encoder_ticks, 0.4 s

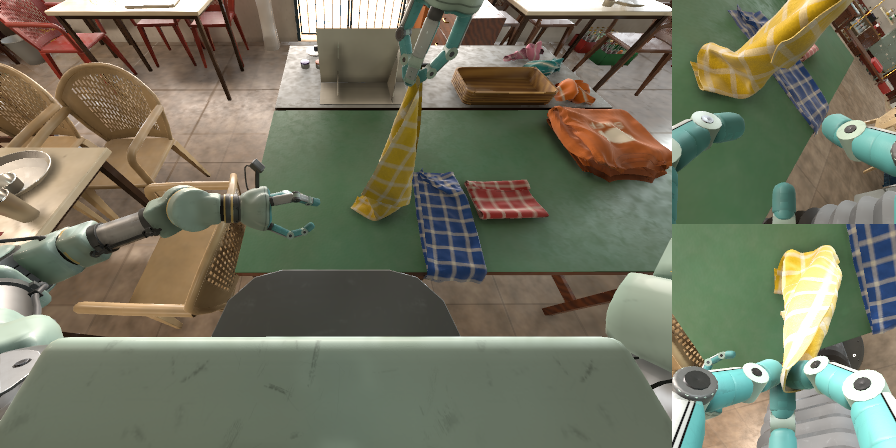R joints 126 30 -100 89 -95 111 -13, 495 -126 1205, 5 12 -99, -81 -57 -11, 0, tips 0 -9 143, 6 4 143, -8 3 143. L joints 44 59 -65 128 -96 28 -52, 400 64 961, 23 -91 -34, -15 -38 91, 61, tips 0 38 147, 34 -19 147, -33 -19 147. Torso joints 370. Base. Head 0 58. Camera 94 1 1390, 53 0 -85, 0 -100 0
3477,2390,910,3058,969,3315,1901,0,0,-9,143,6,4,143,-8,3,143,2552,2722,1303,3509,961,2363,1461,61,0,38,147,34,-19,147,-33,-19,147,370,0,0,2048,2048,2708

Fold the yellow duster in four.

3478,2390,940,3143,983,3307,1994,27,0,14,127,-23,-13,116,22,-12,116,2536,2727,1308,3496,1045,2379,1241,60,0,39,147,34,-19,147,-33,-19,147,370,0,0,2048,2046,2706
